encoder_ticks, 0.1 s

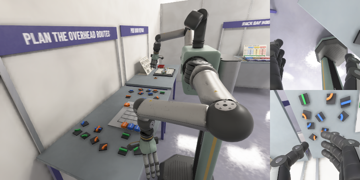R joints 10 121 -13 113 -70 19 38, 398 -553 1179, 14 -10 -99, 27 96 -6, 26, tips 0 -23 145, 23 21 147, 0 21 147, -23 21 147. L joints 96 99 -112 130 -81 -13 -121, 276 461 963, -3 5 -100, 48 -88 -5, 126, tips 0 76 145, 23 -74 147, 0 -74 147, -23 -74 147. Torso joints 836. Base. Camera 182 893 1550, 28 -87 -41, -96 -28 -6
2166,3421,1896,3336,1249,2261,2481,26,0,-23,145,23,21,147,0,21,147,-23,21,147,3135,3173,773,3529,1131,1905,675,126,0,76,145,23,-74,147,0,-74,147,-23,-74,147,836,0,0,2048

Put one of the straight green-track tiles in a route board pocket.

2265,3392,1776,3318,1240,2234,2424,27,0,-23,145,23,21,147,0,21,147,-23,21,147,3136,3173,774,3529,1130,1905,676,126,0,76,145,23,-74,147,0,-74,147,-23,-74,147,836,0,0,2048
